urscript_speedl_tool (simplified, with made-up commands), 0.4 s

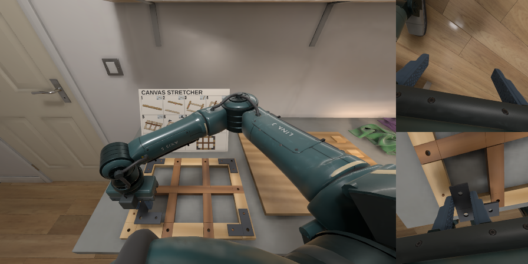R -166 438 187, 1 100 0, 100 -1 0, 29. L -344 941 -220, 0 100 1, -94 1 -35, 110. Base. Head -20 39. Camera 1343, 0 63 77, 100 0 0

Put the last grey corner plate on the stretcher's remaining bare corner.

right: speedl(in_tool([-0.034, -0.094, 0.083, 0.00, 0.00, 0.00]), a=5)
right: rq_move(253)
left: speedl(in_tool([0.000, 0.000, 0.000, 0.00, 0.00, 0.00]), a=5)
left: rq_move(0)
set_base([0.000, 0.000, 0.000])
set_head([0.00, 0.00])
